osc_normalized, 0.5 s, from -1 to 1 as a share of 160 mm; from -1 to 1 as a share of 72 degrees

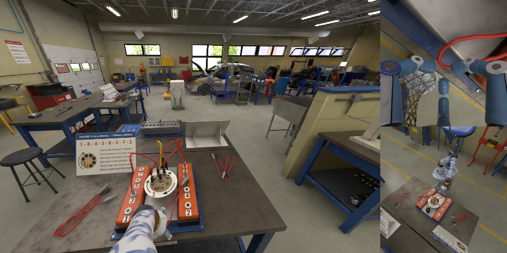R 295 377 72, 34 2 -94, 57 -80 18, 26, tips 0 -21 132, 18 11 133, -18 11 132. Base. Camera 29 174 752, 86 22 -46, 25 -97 0

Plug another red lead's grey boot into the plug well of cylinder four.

[0.043, -0.002, -0.156, 0.012, -0.019, -0.050, 0.63, 0.000, 0.000, 0.000, 0.000, 0.000, 0.000, 0.000, 0.000, 0.000, 0.000, 0.000, 0.000]
